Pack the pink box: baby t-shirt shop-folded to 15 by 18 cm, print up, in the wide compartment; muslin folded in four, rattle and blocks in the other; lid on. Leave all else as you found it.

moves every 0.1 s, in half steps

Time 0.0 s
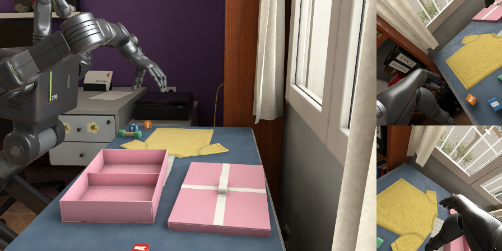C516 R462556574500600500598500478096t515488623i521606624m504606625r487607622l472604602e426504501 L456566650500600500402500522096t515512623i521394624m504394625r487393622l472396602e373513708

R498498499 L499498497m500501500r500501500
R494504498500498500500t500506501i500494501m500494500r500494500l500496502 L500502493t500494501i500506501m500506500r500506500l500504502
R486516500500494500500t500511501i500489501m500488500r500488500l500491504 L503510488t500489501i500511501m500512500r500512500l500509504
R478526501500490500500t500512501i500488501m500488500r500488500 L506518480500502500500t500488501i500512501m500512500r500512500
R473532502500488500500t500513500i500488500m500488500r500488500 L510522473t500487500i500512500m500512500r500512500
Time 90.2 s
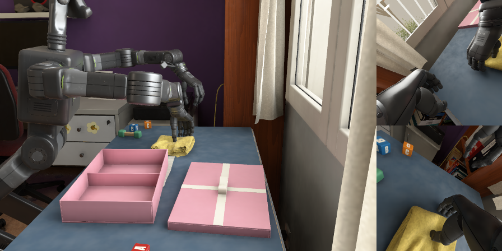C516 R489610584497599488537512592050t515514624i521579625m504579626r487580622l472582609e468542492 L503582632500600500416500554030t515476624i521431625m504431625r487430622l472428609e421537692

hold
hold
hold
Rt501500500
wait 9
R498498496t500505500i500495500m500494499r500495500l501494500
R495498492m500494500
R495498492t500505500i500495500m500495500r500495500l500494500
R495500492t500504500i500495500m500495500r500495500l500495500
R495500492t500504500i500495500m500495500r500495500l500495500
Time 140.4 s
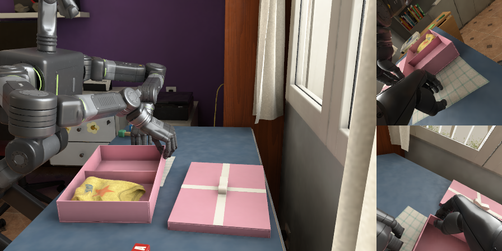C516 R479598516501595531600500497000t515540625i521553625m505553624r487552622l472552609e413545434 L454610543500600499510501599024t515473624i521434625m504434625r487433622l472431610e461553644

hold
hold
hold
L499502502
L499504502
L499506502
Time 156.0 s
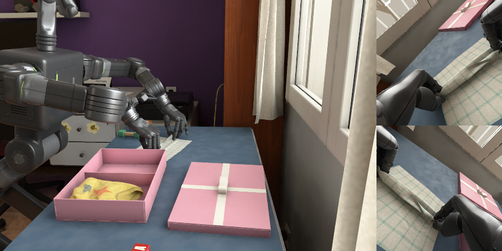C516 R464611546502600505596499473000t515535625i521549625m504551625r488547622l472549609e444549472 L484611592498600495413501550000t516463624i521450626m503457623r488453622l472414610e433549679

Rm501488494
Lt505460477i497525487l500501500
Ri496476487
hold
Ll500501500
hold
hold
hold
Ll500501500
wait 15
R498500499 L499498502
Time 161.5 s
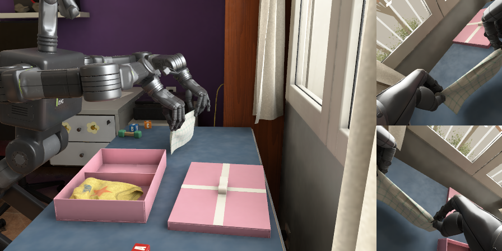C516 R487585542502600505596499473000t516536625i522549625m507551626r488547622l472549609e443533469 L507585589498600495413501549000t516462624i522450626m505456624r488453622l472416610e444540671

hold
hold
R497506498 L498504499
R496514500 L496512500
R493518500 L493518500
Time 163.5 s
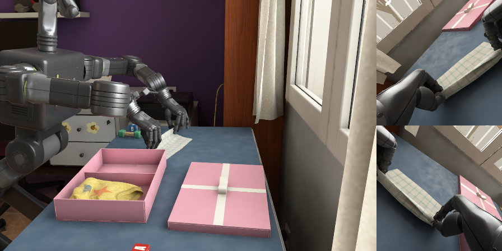C516 R464607551502600505596499473000t516536625i522549625m507551626r488547622l472549609e446546477 L484607599498600495413501549000t516462624i522450626m505456624r488453622l472416610e429546682

R471518508 L470518510
R474512507 L473512509
R477508507 L479508508
R481504504 L484502507
L489500503
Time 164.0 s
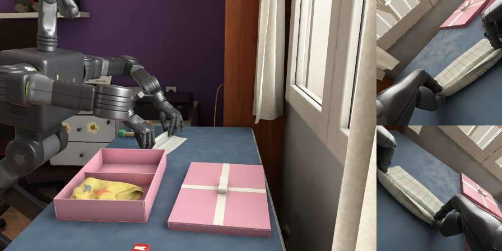C516 R459610553502600505596499473000t516536625i522549625m507551626r488547622l472549609e447549481 L479610601498600495413501549000t516462624i522450626m505456624r488453622l472416610e424546685

R496498500
hold
hold
Rt504538480i497479489m498490494r500503500l500502500 Lt504465482i497521490m500505496r500498500l500501500
Rt502519492i499496497m498501498r500508500l498509501 Lt501484493i499502499m499492500r500492500l500504500
Rt500494499i500516500m498513500r499524502l499521501 Lt499508500i499486501m500479502r499480502l500507500
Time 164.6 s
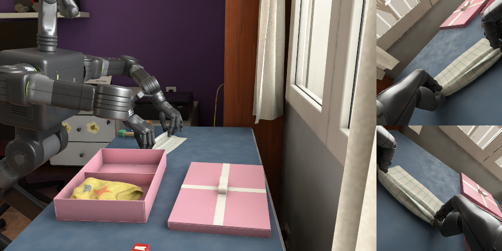C516 R459610553502600505596499473000t515538624i521552626m505554625r488552622l471555610e447549481 L478610601498600495413501549000t516460623i522447626m503452624r487448622l472419610e424546685

Rt500485500i500521500m499517500r500519500l500521500 Lt499517500i499481500m500477502r500480500l500505500
Rt499480501i499522499m499517499r501511499l501513499 Lt499523502i499480499m501482500l500504499
Rt499487501i499511500m500511500r500507499l501507499 Lt500513501i500488499m500489500r500491499l500503499
Rt500496500i500503500m500505500 Lt500504500i500496499
Rr500504500 Lr500497500
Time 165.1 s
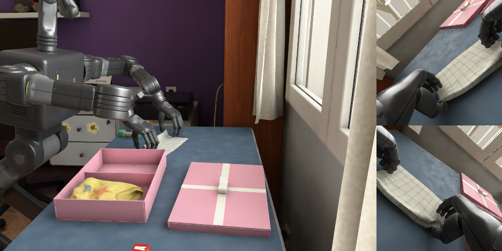C516 R459610553502600505596499473037t515521624i521573625m504573625r487572622l472574609e447549481 L479610601498600495413501549036t515479624i521427625m504428625r487427622l472425609e424546685

Lt500499500
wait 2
R496498500 L496496500
R493498500 L493496500
R489498503 L492496502
R488498504 L489498503
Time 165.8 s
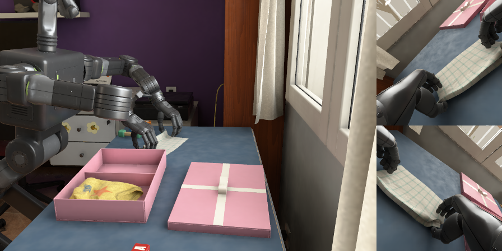C516 R457610554502600505596499473037t515521624i521573625m504573625r488573622l472574609e447550481 L478609601498600495413501549036t515479624i521428625m504428625r487427622l472426609e423546685

R486498503 L486498503
R486498503 L483498504
R483498504 L482496505
R482498505 L482496505
R482498505e503492514 L482496505
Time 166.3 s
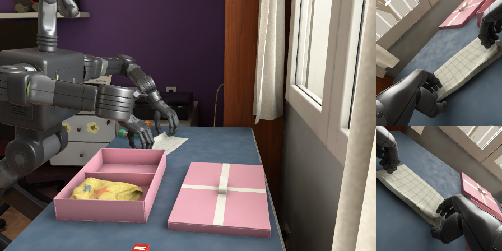C516 R454610555502600505596499473037t515521624i521573625m504573625r488573622l472574609e448550484 L474609603498600495413501549036t515479624i521428625m504428625r487427622l472426609e420546687

R482498505e505484518 L482498505
R480496506e505482518 L480498506
R480498506e505490518 L480498506
R482498505 L481496507
R482498505 L482500505
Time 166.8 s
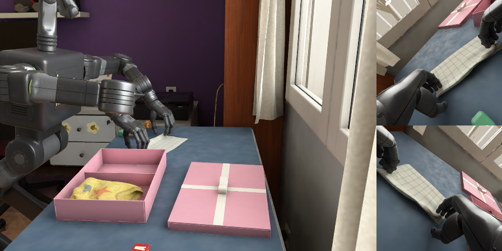C516 R449610557502600505596499473037t515521624i521573625m504573625r488573622l472574609e449548488 L469609605498600495413501549036t515479624i521428625m504428625r487427622l472426609e415545689

R482498505e503492518 L483498504
R482498505e504484519 L483498504
R483498504e504480519 L483498504
R486498503e502486515 L486498503
hold
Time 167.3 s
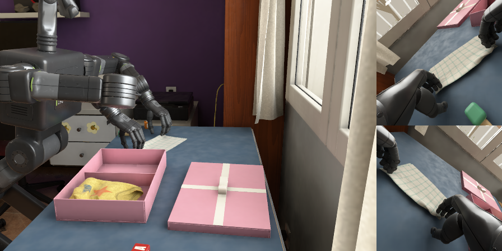C516 R446609559502600505596499473037t515521624i521573625m504573625r488573622l472574609e449544492 L466609606498600495413501549036t515479624i521428625m504427625r487427622l472426609e412544690

hold
hold
hold
R498484499t500494500i500506500m500506500r500506500l501507500 L498484499t500506500i500494500m500494500r500494500l501494500
R500472500500498500500t500488500i500511500m500512500r500512500l501512500 L498472499t500507500i500493500m500493500r500493500
R507472504500486500500t500484500i500515500m500515500r500514500l501513500 L499472502500508500500l500495500
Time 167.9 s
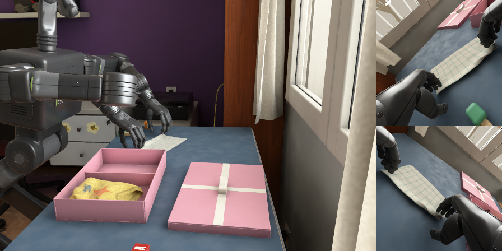C516 R446607559502600505596499474048t515516624i521578625m504579625r488579622l473581610e449543492 L466607606498600495413501549045t515483624i521423625m504423625r487423622l473421609e411543690

R512482510500472500500r500511500 L501482506500516500500l500497500
R519486512498466499500 L506484509501520498500
R519488512498466499500l500503499 L506484509501524498500
R519488512498466499500 L505484510501528498500
R516488512500466500500 L507482511501528498500
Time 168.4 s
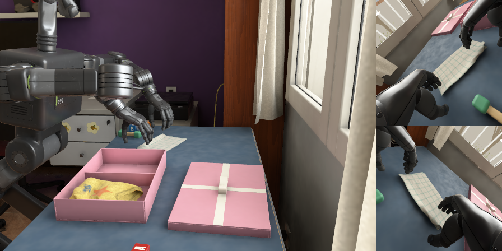C516 R451603562501600504600499502070t515504624i521589625m504589625r488589622l473591609e449536487 L467603609498600496424501565050t515485624i521421625m504421625r487420622l473418609e408541691

R518488513501466498500 L507480511501530498500
R519490512501466498500 L507480511501534498500
R519492512498466499500 L508480514501536498500
R519494512498466499500 L509478515503536499500
R518494513500466500500 L508478514501536498500
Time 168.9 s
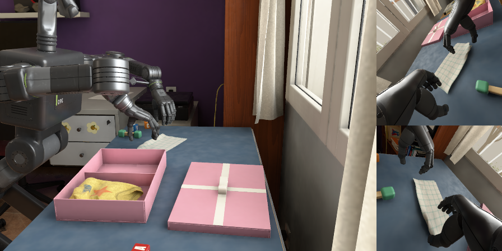C516 R456602566501600503595499533070t515504624i521589625m504589625r488589622l473592608e447532481 L470598613498600498447501585050t515485624i521421625m504421625r487420622l473418609e407541692

R519494512500466500500 L509476513501538498500
R517496511500466500500 L508478514501538498500
R517498511498466499500 L508478514501536498500
R516500512498468499500 L508478514501534498500
R518500513500466500500 L509478513501534498500
